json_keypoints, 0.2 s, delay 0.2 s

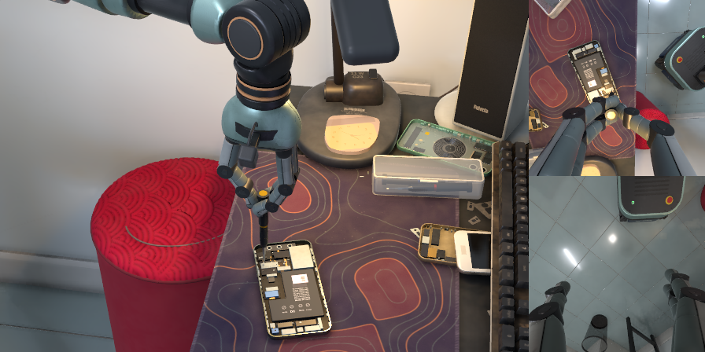R 433 -237 65, 0 0 -100, 0 100 0, 126, tips 0 -75 146, 12 74 147, -12 74 147. L 473 569 123, -2 -6 -100, -77 -64 5, 0, tips 0 5 145, 12 -5 146, -12 -4 146. Camera 1127 124 826, -63 44 -65, 58 81 -1
{"right": {"points": [432.8, -236.6, 184.6, 432.6, -309.9, 64.8, 432.6, -163.8, 64.4], "thumb": [0.0, -74.9, 145.6], "index": [11.5, 73.6, 146.7], "middle": [-11.5, 73.6, 146.7]}, "left": {"points": [474.9, 576.2, 242.7, 465.4, 562.4, 123.5, 480.7, 575.2, 122.4], "thumb": [0.0, 5.4, 144.8], "index": [11.5, -5.0, 146.3], "middle": [-11.5, -4.0, 145.6]}}

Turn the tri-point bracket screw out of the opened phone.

{"right": {"points": [432.7, -236.6, 184.6, 432.6, -309.8, 64.7, 432.6, -163.7, 64.5]}, "left": {"points": [479.1, 577.5, 242.9, 462.2, 576.4, 123.7, 481.7, 572.1, 122.6], "thumb": [0.0, 0.4, 142.3], "index": [11.5, -0.2, 144.4], "middle": [-11.5, -0.6, 144.0]}}
